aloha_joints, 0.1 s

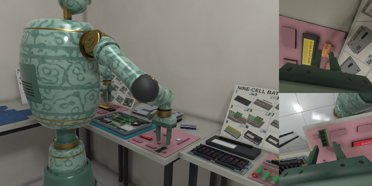R joints -19 65 -7 118 80 -90 54, 272 -411 46, 0 0 -100, -3 100 0, 47. L joints 66 41 -82 65 99 -83 -41, 530 340 50, 1 -1 -100, 100 1 1, 24. Torso joints 399. Base. Camera -538 -1045 506, 70 68 -22, 70 -71 1
[1.144, 0.723, -1.429, 1.130, 1.731, -1.455, -0.724, 0.22, -0.332, 1.139, -0.122, 2.063, 1.393, -1.564, 0.941, 0.42, 0.399, 0.000, 0.000, 0.000]

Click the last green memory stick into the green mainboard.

[1.144, 0.724, -1.429, 1.130, 1.731, -1.455, -0.723, 0.22, -0.323, 1.129, -0.136, 2.053, 1.378, -1.566, 0.937, 0.42, 0.399, 0.000, 0.000, 0.000]
